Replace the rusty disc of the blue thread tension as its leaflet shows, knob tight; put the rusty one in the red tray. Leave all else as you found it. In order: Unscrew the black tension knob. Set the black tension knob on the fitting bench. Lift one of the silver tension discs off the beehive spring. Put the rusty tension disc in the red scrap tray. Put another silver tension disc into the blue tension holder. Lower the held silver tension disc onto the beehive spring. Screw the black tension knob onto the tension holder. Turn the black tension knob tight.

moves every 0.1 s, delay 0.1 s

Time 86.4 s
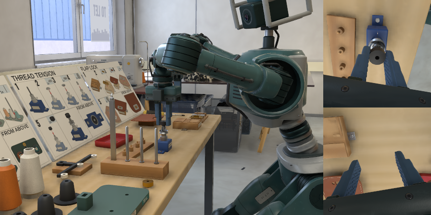C510 R515550602500600500487500401058e541498672 L499564549500600500584500446024e511503475

L500500500501554500500
L500500500501555500500
L500500500501554500500e499505499
L500500500501555500500
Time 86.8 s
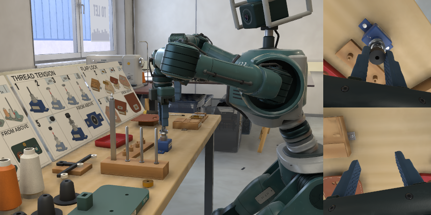C510 R515550602500600500487500401058e541498672 L499564549500600500516500401024e510507475

L500500500501554500500
L500500500502556500500
L500500500502556500500e500505498
L500500500501555500500
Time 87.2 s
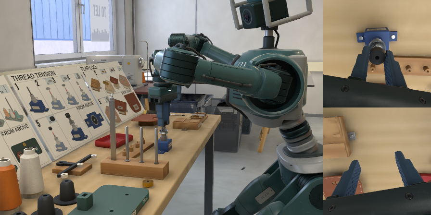C510 R515550602500600500487500401058e541498672 L499564549500600500438500422024e509510475

L500500500501555499500
L500500500501554499500
L500500499501555499500e500505497
L500500499501555499500
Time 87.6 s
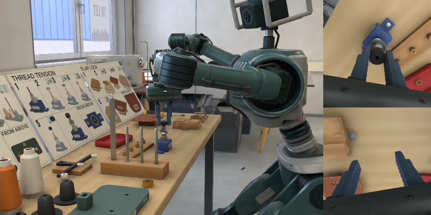C510 R515550602500600500487500401058e541498672 L499564549500600499400500493024e508513475

L500500499501555499500
L500500499501555499500
L500500499501555499500e499506501
L500500499501555499500
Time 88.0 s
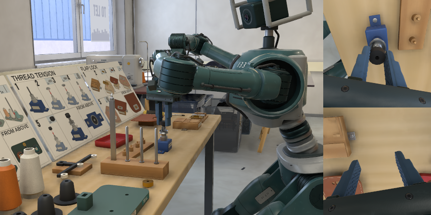C510 R515550602500600500487500401058e541498672 L500564549500600500428500569024e508516474

L499500499500555500500e500502499
L499500499500554500500
L499499500501555500500
L499499500501555500500
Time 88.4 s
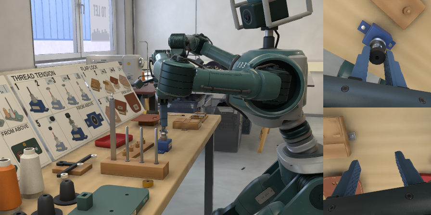C510 R515550602500600500487500401058e541498672 L500564549500600500502500600024e507517475

L499499500501556500500e499504501
L499499500501555500500
L499499500502552500500
L499499500502547500500e501503498
